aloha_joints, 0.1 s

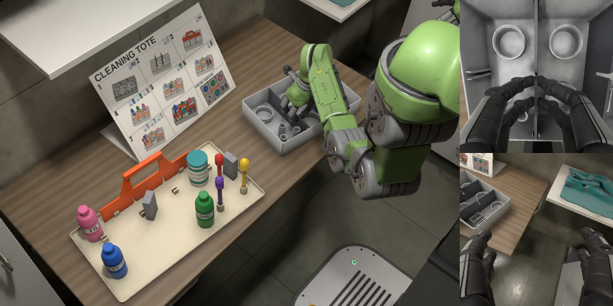R joints 79 -10 29 104 113 -147 71, 326 -489 259, 73 15 -67, 36 -92 18, 126, tips 18 -74 147, 18 74 147, -18 74 147, -18 -74 147. L joints -38 0 38 56 26 -103 147, 472 -81 63, 18 -1 -98, -23 -97 -3, 0, tips 18 6 146, 18 -8 146, -18 -7 146, -18 7 146. Torso joints 836. Base. Camera -79 778 1204, 41 -43 -80, -73 -68 -1
[-0.670, 0.003, 0.668, 0.971, 0.458, -1.796, 2.568, 0.00, 0.018, 0.006, 0.146, 0.018, -0.008, 0.146, -0.018, -0.007, 0.146, -0.018, 0.007, 0.146, 1.384, -0.176, 0.514, 1.818, 1.979, -2.574, 1.242, 1.00, 0.018, -0.074, 0.147, 0.018, 0.074, 0.147, -0.018, 0.074, 0.147, -0.018, -0.074, 0.147, 0.836, 0.000, 0.000, 0.000]

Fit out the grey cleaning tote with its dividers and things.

[-0.670, 0.006, 0.661, 0.967, 0.451, -1.783, 2.564, 0.00, 0.018, -0.008, 0.140, 0.018, 0.012, 0.135, -0.018, 0.011, 0.137, -0.018, -0.010, 0.138, 1.383, -0.176, 0.513, 1.818, 1.977, -2.573, 1.242, 1.00, 0.018, -0.074, 0.147, 0.018, 0.074, 0.147, -0.018, 0.074, 0.147, -0.018, -0.074, 0.147, 0.836, 0.000, 0.000, 0.000]
